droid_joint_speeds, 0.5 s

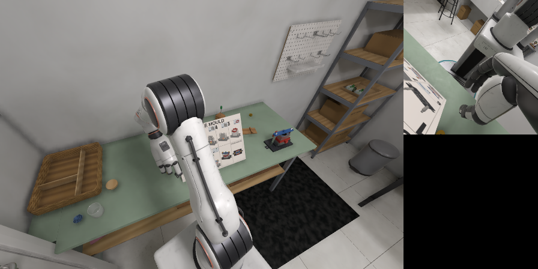R joints 2 27 105 -35 102 146, 452 -49 153, -1 -2 -100, -100 -3 1, 42, tips 21 35 177, 34 98 178, 9 98 178, -14 57 94, -30 56 85. Torso joints 573. Base. Head -36 45. Camera 8 111 842, 57 -42 -71, -59 -81 0

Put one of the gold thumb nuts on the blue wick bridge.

[0.03, 0.61, -0.74, 0.22, 0.15, 0.29, 0.69, 0.000, 0.000, 0.000, 0.000, 0.000, 0.000, 0.000, 0.000, 0.000, 0.000, 0.000, 0.000, 0.000, 0.000, 0.000, 0.000, 0.000, 0.000, 0.000, 0.00, 0.00]
